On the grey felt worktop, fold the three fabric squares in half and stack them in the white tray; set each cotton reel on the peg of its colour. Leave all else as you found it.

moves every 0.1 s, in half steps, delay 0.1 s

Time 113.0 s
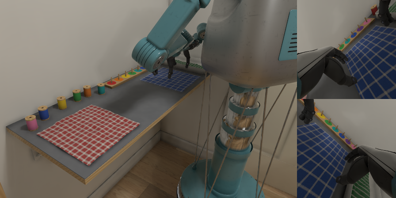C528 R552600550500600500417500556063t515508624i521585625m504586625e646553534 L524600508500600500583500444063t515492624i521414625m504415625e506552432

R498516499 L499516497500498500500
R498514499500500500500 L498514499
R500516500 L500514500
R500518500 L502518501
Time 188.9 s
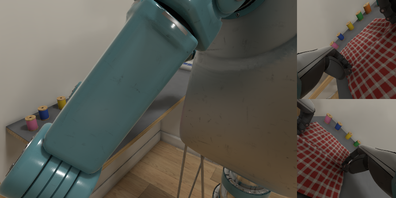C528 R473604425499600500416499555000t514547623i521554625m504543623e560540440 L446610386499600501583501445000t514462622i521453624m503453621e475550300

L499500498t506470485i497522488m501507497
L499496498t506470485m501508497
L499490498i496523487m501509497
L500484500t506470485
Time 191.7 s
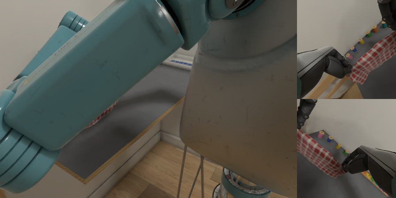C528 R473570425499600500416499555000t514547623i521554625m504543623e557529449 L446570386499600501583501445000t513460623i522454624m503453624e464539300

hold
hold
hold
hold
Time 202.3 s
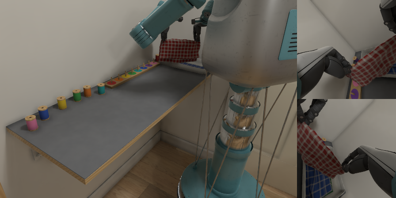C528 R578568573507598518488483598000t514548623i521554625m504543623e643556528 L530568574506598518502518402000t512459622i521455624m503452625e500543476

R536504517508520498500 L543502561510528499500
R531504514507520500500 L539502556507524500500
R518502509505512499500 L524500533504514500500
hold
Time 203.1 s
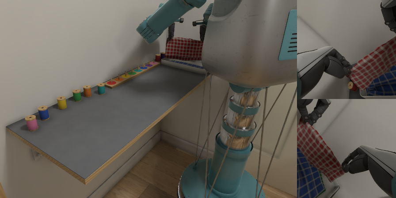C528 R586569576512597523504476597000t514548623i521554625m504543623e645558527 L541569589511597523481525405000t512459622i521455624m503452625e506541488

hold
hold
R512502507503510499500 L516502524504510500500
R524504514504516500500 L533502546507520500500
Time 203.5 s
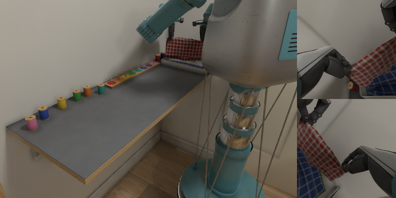C528 R586569576512597523504476597000t514548623i521554625m504543623e645558527 L541569589511597523481525405000t512459622i521455624m503452625e506541488

R527504516507518500500 L541504552507524500500
R524504514507518500500 L538504549507522500500
R521504512505516499500 L534504541507518500500
R518504513505514499500 L530504539507516500500
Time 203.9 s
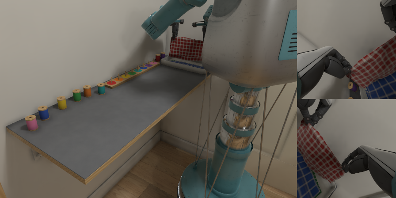C528 R592570579515595526516472595000t514548623i521554625m504543623e646558526 L549570599515595526466530411000t512459622i521455624m503452625e512538497

R516504512505512499500 L530504536504516500500
R514504511505512499500 L525502532504514500500
R511504509503510499500 L522502525504512500500
R508502507503508499500 L516502519503510499500
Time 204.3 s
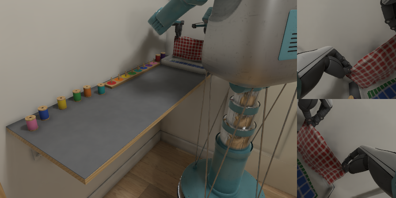C528 R596571582519594528526468591000t514548623i521554625m504543623e646558527 L556571608518594528456533417000t512459622i521455624m503452625e521534506

R505500503 L510502511
hold
hold
hold
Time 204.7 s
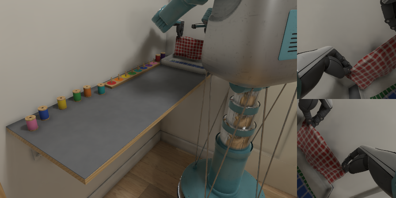C528 R597571583520594528528467590000t514548623i521554625m504543623e646558527 L558571610519594528453534419000t512459622i521455624m503452625e522533507

L500500500
hold
hold
hold
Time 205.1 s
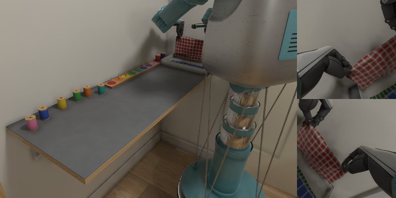C528 R597571583520594528528467590000t514548623i521554625m504543623e646558527 L558571610519594528453534418000t512459622i521455624m503452625e522533507

hold
hold
hold
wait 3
R502514504 L501512503501498498500
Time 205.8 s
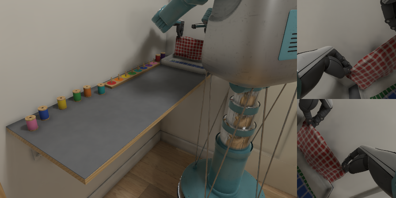C528 R597571583520594528528467590000t514548623i521554625m504543623e646558527 L558571610519594528453534418000t512459622i521455624m503452625e522533507

R504526505 L502526504499494497500
R504532505 L504534505498494499500
R502532504 L502532504500496500500
R500532500 L499530502
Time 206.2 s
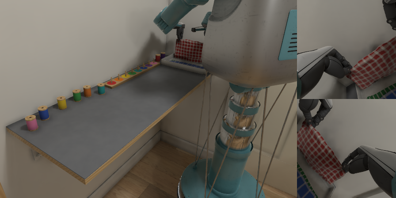C528 R597577584520594528528467590000t514548623i521554625m504543623e648560525 L558577611519594528457534417000t512459622i521455624m503452625e525535508

R498528496 L497528498500498500500
R495524490 L493524491
R490522485 L492522486
R488522481 L488522481500502500500
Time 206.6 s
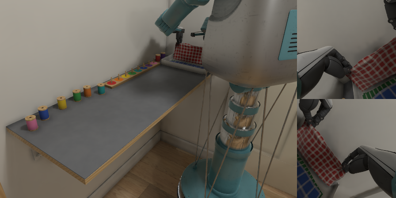C528 R596583582520594528528467590000t514548623i521554625m504543623e648561522 L557583609519594529457534416000t512459622i521455624m503452625e526537506

R485522479e493502491 L485524479500504500500
R482524475 L482522475502504501500
R481524473 L480524472502504501500
R481524470 L481524470502506501500
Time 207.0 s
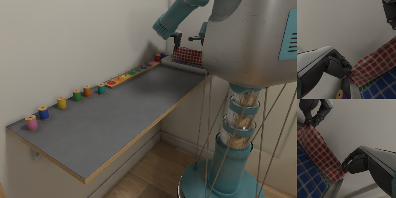C528 R593587578520594529528467590000t514548623i521554625m504543623e646561521 L554587604519594529455534417000t512459622i521455624m503452625e523540503

R481526470e491500492 L481526470
R480524472e491496504 L480524472499504502500
R480522472e490494508 L478524471499506502500
R479522469e489494507 L478522471502506501500
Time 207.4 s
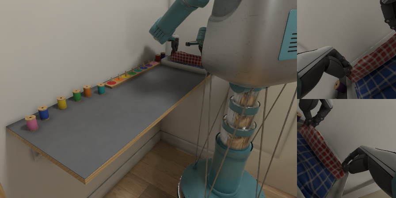C528 R589593571520594529528467590000t514548623i521554625m504543623e644561519 L550592598519594528452534419000t512459622i521455624m503452625e520543497

R481520470e487494506 L480518472502504501500
R483516474e487492506 L481516473
R484514476e487492506 L485514475500502500500
R485510479e488494504 L485512479
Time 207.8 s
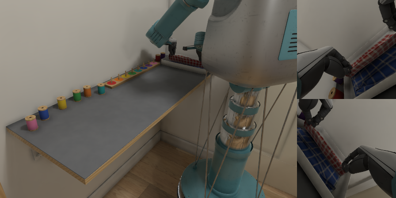C528 R585597565520594529528467590000t514548623i521554625m504543623e641560520 L545597592519594529450534420000t512459622i521455624m503452625e516546491

R487506483e491496504 L489508484
R495504490e495498501 L495504490
R499502497 L498500496
hold
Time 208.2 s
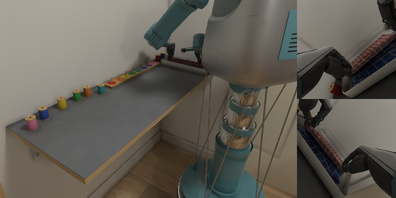C528 R582598562520594529528467590000t514548623i521554625m504543623e639559521 L543598589519594529450534421000t512459622i521455624m503452625e514547488

hold
R497500493 L498502496
R493502489e493496503 L495502492
R493502489e493492508 L495500492
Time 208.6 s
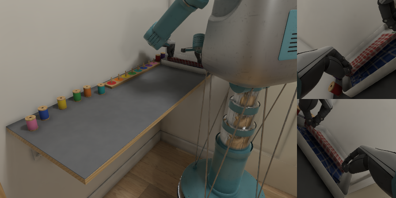C528 R582598561520594528528467590000t514548623i521554625m504543623e639559521 L543598588519594528450534421000t512459622i521455624m503452625e514547488

R495500492e496494507 L496500495
Re498498503
R498500499
hold
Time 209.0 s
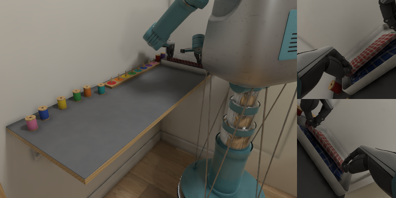C528 R581598560520594529528467590000t514548623i521554625m504543623e638558522 L542598587519594529450534421000t512459622i521455624m503452625e513548486

hold
R501498498498496499500t505530482i498477488 L498498499t507470485i496521488
R499496497498494499500t504518490i499486493m501500498e506496513 L498496499t506480491i498510494m501503496
R499494497t501493499i500505499m500517502e503492518 L498494499t504503500i500490501m500487501
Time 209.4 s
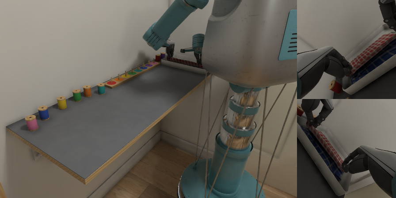C528 R581598560519594528526467591000t515548623i522554625m504543623e638558522 L542598587519594529450534421000t512459622i521455624m503452625e513547486

R500492500t501477502i500516500m499530504e501492514 L499492497t503520502i501473502m500474502
R498492499t501474502i500519501m499529504 L499490497t503524502i501472501m501478500
R497490498500498500500t500471502i499518500m500518501 L499490497t502522502i499477500m501484499
R497486498t499486500i499508500m501507499e499502495 L500486500t500509501i499491500m501494499
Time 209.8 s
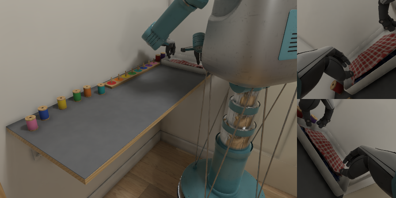C528 R581596560519594528525467591027t516528624i522570625m503570626e638556525 L542596587519594528450534421031t515476624i522431625m504429626e512547486

R500482500t499495500i499502500e501508487 L500484500t500502500m500498500
R502480501e501510482 L500480500
R503478502e501508482 L502478501i500501500
R502476504e500508484 L502474504
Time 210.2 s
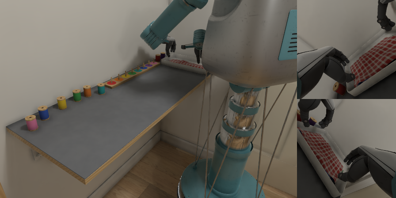C528 R580592560519594528525468591040t515519624i521574625m504574625e638558523 L542592587519594529450535421040t515481624i521425626m504426625e510546485

R504476505e499506486 L502476504
R504484505e499504490 L502486501
Re498502496 L500494500
hold
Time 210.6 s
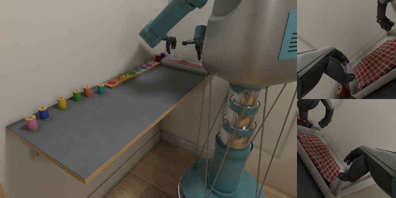C528 R581588560519594528525467591040t515519624i521574625m504574625e639559520 L542588587519594528450534421040t515481624i521426625m504426625e509545485

hold
hold
L497500498 B500500499
L493500496500498500500 B500500496
L488500493500496500500e488496493 B500500493
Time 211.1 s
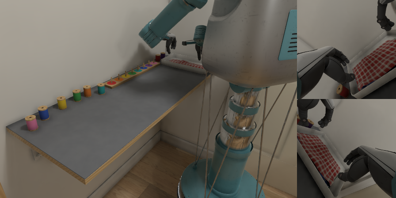C528 R581588561519594528525467591040t515519624i521574625m504574625e639559520 L542588587519594529450534421040t515481624i521426625m504426625e509545485

R500500500 L483500490500496500500 B500500491
L479500488500496500500 B500500488
L474502485500494500500 B500500486
L470500483500492500500 B500500484
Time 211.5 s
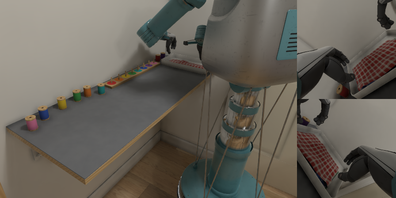C528 R585588562520594528528467590040t515519624i521574625m504574625e641559519 L542588587519594529450534421040t515481624i521426625m504426625e506544486

L467500482500492500500 B500500482
L466500480500492500500 B500500480
L463500479500492500500 B500500479
L461500479500492500500 B500500479
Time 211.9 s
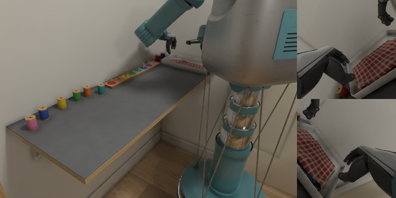C528 R591588563522594527533467589040t515519624i521574625m504574625e644559517 L542588587519594529450535421040t515481624i521426625m504426625e504544486

L460502477498492499500 B500500478
L460500478500490500500 B500500478
L460500476500490500500 B500500478
L461500478500492500500 B500500478
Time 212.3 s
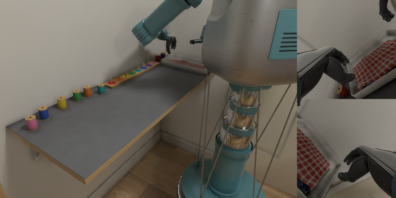C528 R598588564523594525539467586040t515519624i521574625m504574625e648559515 L542588587519594529450534420040t515481624i521426625m504426625e502544487

L463500479500492500500 B500500479
L465500479500492500500 B500500480
L467500480500492500500 B500500482
L470500484500494500500 B500500484
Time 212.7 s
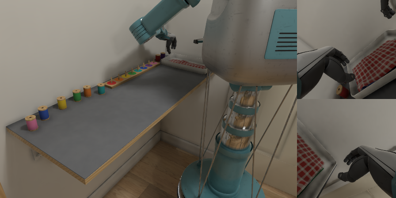C528 R606588565525594523545467583040t515519624i521574625m504574625e652559512 L542588587519594528450534421040t515481624i521426625m504426625e498542488

L473500485500494500500 B500500486
L477500487500494500500 B500500487
L482500491500496500500 B500500490
L486500492 B500500493
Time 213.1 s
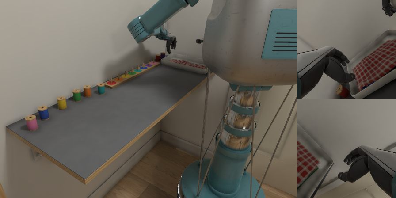C528 R609588565526594522548467581040t515519624i521574625m504574625e654559511 L542588587519594529450535421040t515481624i521426625m504426625e497541489

L491500495500498500500 B500500495
hold
hold
hold
Le505508497
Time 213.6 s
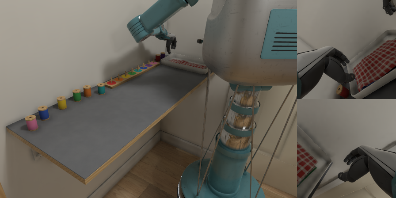C528 R611588565526594522549467581040t515519624i521574625m504574625e654559510 L542588588519594529450534421040t515481624i521426625m504426625e496541489

Le519524491
Le533538486
L500500500e541544486
Le546546489
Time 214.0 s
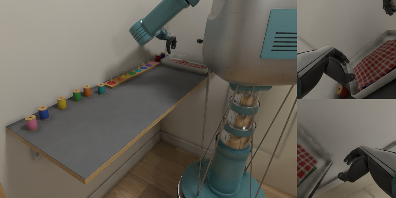C528 R611588565526594522549467581040t515519624i521574625m504574625e654559510 L542588588519594529450535421040t515481624i521426625m504426625e500545487

Le550544490
Le555540494
Le559538497
Le552530499
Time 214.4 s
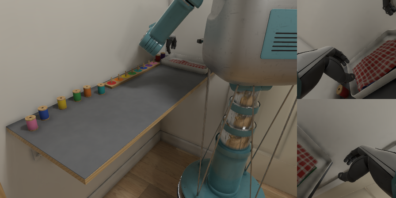C528 R611588565526594522549467581040t515519624i521574625m504574625e654559510 L542588588520594529450535421040t515481624i521426625m504426625e514557485

hold
hold
hold
hold
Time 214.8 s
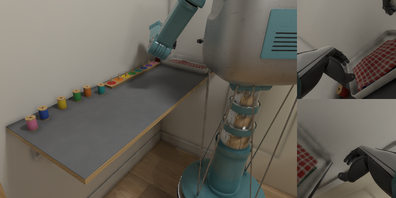C528 R611588565526594522549467581040t515519624i521574625m504574625e654559510 L542588587519594529450534421040t515481624i521426625m504426625e517558485

L499496502497496503500
L498492506496492507500
L496490515494488509500
L493492525491486512500
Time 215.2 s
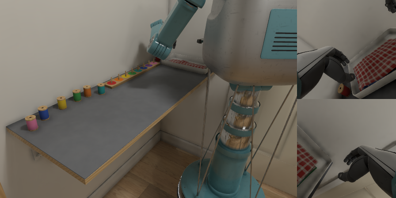C528 R611588565526594522549467581040t515519624i521574625m504574625e654559510 L542587588515595527452531418040t515481624i521426625m504426625e517558486

L489492541490482514500
L484494554488480515500
L479500563487480517500
L478504569487480517500
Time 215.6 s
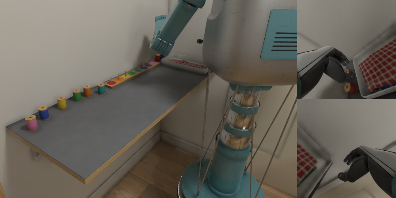C528 R611588565526594522549467581040t515519624i521574625m504574625e654559510 L538586598502598520461519410040t515481624i521426625m504426625e520556495

L478510567489480518500
L480516559489480518500
L486522546490482516500
L491526533493484513500
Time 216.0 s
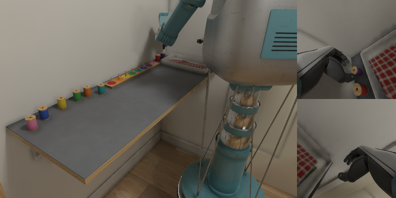C528 R611588565526594522549467581040t515519624i521574625m504574625e654559510 L533590612485599509475505403040t515481624i521426625m504426625e528548514

L495528517496490507500
L498524508
L499514502
hold
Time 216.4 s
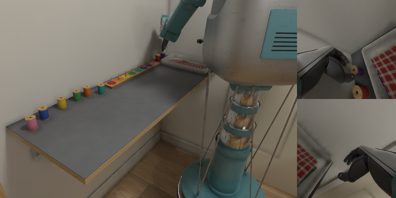C528 R611588565526594522549467581040t515519624i521574625m504574625e654559510 L532594614482598506479502402040t515481624i521426625m504426625e531546517

hold
hold
L498504499
L498510499
L500518500
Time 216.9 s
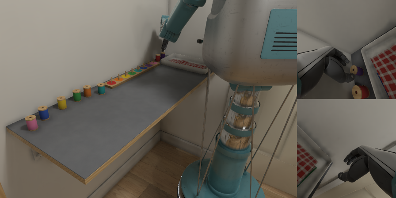C528 R611588565526594522549467581040t515519624i521574625m504574625e654559510 L532595614482598506479502402040t515481624i521426625m504426625e531547517

L500524500
L500528500
L500530500
L500528500
